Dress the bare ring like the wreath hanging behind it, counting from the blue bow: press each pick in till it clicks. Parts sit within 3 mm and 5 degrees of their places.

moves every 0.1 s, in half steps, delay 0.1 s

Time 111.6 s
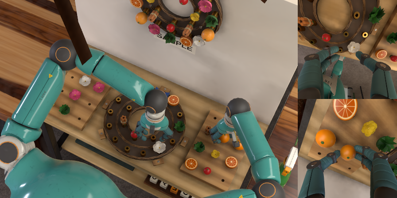C560 R569891440498600509402499480032t500475645i512524646m488524646e581823362 L502876436500600499596500472043t500531645i512470646m488470646e434798465

R500498500t500508498i500492498m500494498 L423500536499526502500
R500488500i500493499m500495499 L425500536500526502500e423502530
R500470500t500507499 L425502536500526500500e420502525
R500438500t500506499i500494499m500496499 L422500535500526500500e417506521
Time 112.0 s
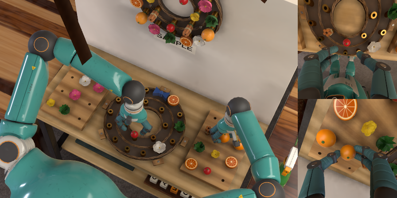C560 R569889440498600509402499480030t500476645i512524646m488524646e581822361 L485876443500600499589499453045t500532645i512470646m488470646e416799472

R497414503 L422500535500526502500e416510520
R477416516500508500500t500505499i500496499m500497500 L425500536500526502500e417510513
R453432535500516500500t500504499i500497499m500498500 L425500536500526500500
R433462552500522500500t500503499m500499500e479478561 L425500536500526500500
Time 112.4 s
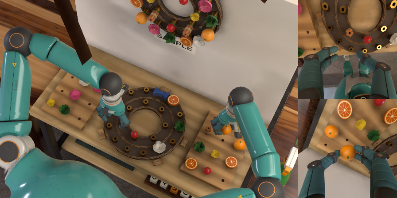C560 R566872443498600509401499484031t500476645i512524647m488524646e579817365 L468876451501600499578499437045t500532645i512470646m488470646e397801475

R419488564500524500500t500502499i500498499e472480575 L425500536500526502500
R414500568500524500500e467486581 L425500536500524502500
R414502566500524500500e461488582 L425500536500524500500
R414500566500524500500t500504499i500496499m500498499 L425500536500526500500
